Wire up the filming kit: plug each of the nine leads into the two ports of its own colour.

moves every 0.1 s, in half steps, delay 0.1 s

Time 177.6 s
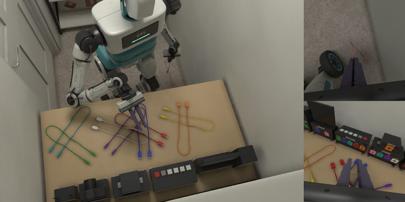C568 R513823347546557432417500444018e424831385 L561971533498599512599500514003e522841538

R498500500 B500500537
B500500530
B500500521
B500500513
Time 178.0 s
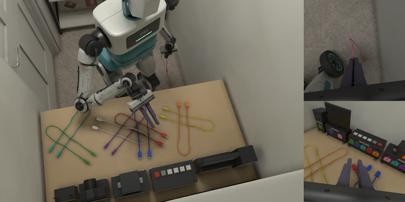C568 R525823350552557437423500436018e432831380 L555971540497599512597500523003e517841541

R498500498 L502500498
hold
hold
hold
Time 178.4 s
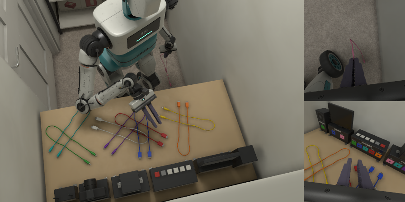C568 R526823350553557437423500436018e433831380 L555971541497599512597500524003e516842541

hold
hold
hold
hold
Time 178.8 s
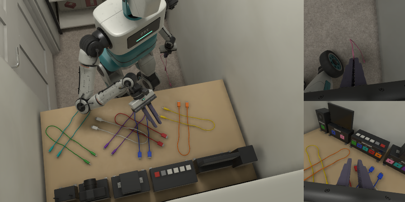C568 R526823350553557437423500436018e433831380 L555971541497599512597500524003e516842541

hold
hold
hold
hold
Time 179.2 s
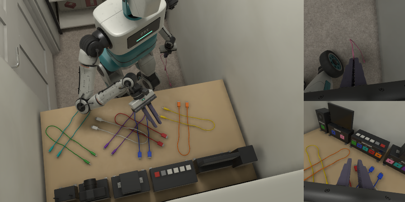C568 R526823350553557437423500436018e433831380 L555971541497599512597500524003e516842541

R493500495 L505498495500502500500
R480500489502498502500 L513492488500506500500
R454502472507494505500 L531482472500518498500
R429504453509492509500 L547470457498530498500
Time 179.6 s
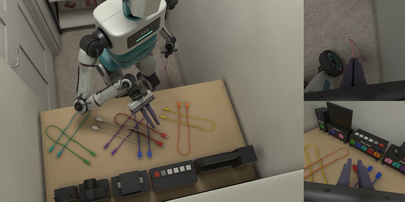C568 R521823347553560440425500434018e426828379 L558969538498599512598500518003e517842541

R407506440511490511500 L563454439500538498500
R394506433512490513500 L569442428499544496500
R390504432512488513500e395438526 L568432422501548494500e520496517
R394500433512488513500e423456530 L564428423501548494500
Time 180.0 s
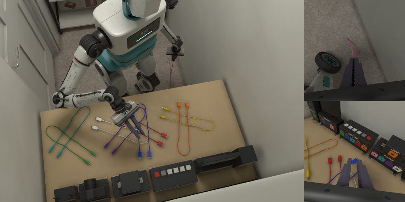C568 R499825333552569450431500428018e401815382 L573957523505599512599496485003e520841544

R403500438511490511500 L558422424503546492500
R416500447509492509500 L552418424503546492500
R443500465505496507500 L547414429505544491500
R471500482 L543410432505542489500
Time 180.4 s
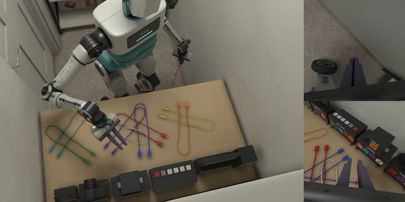C568 R482825322550576458436501423018e394811386 L584939507516598511587492452003e525841547

R489500491501500504500 L539406432506542487500e532500512
L534404435506540487500e538500509
L526400438506538487500e535500505
L520398441506536485500e533502502
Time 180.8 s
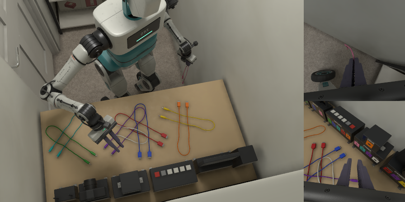C568 R480824321549577459436500423018e394810386 L592917492528595509567487427003e532841549

L519394443506536485500e536504499
L515392446506536485500e540504495
L511388448506534483500e543504488
L509384446506534481500e546508482
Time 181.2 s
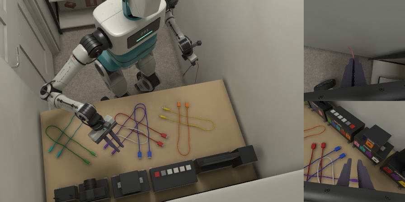C568 R480824321549577458436500423018e394810386 L595893480542591503543483411003e540841548

L510382442504534481500e554512469
L515384433503534479500e562516453
L522390420503536479500e572516432
L528398407503536479500e577516413
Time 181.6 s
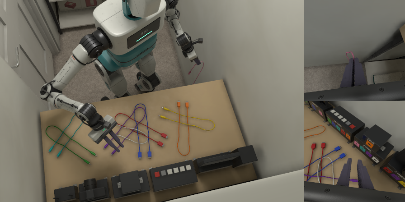C568 R480824321549577458436500423018e394810386 L598867466555583493515482403003e554844537

L535410397501534480500e572510402
L536422388499530480500e565502400
R500500500 L537432384498528482500
L537436384498526482500
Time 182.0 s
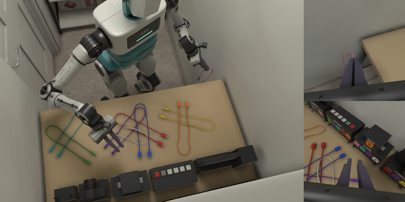C568 R480825321549577458436500424018e394810386 L606850442563575480489483402003e569845515

L535440384498526482500
L533444385496526484500
L531446385496524484500e535470431
L527448385496524484500e534468435
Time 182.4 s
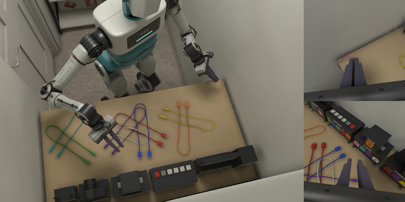C568 R480825321549577458436500424018e394810386 L614837417567566467470484406003e577840497

L525448388496524486500
L522446392494522487500
L518440397494522487500
L515434399494522487500
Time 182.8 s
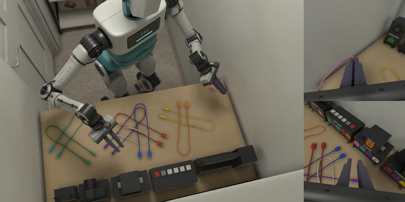C568 R480825321549577458436500424018e394810386 L619825393568558455453487413003e582832482

L514424405492522487500
L510416410492522489500e519450449
L505408419492520489500e520444451
L500400427492518489500
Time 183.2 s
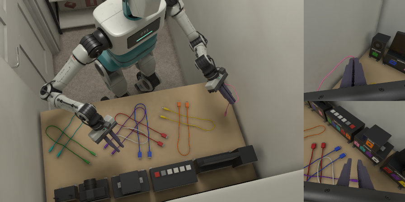C568 R480825321549577458436500424018e394810386 L621806374565550443439488421003e586820470

L497394436492518489500
L493388444493520491500
L488382455493518491500
L485378464492518489500
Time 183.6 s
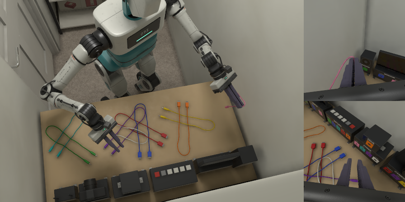C568 R480825321549577458436500423018e394810386 L620782361560542432428490431003e588807460

L478378475492518489500
L476378483493516491500e509430477
L471378492495516491500
L466378499494516489500
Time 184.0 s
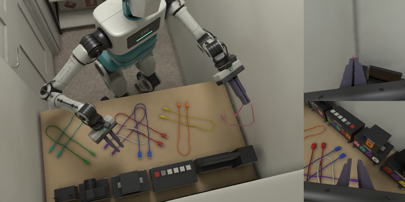C568 R480825321549577458436500423018e394810386 L615755357553535423420493441003e590791454

L462380505494516489500
L461384511494516489500
L464402517495514491500
L470422516497510492500
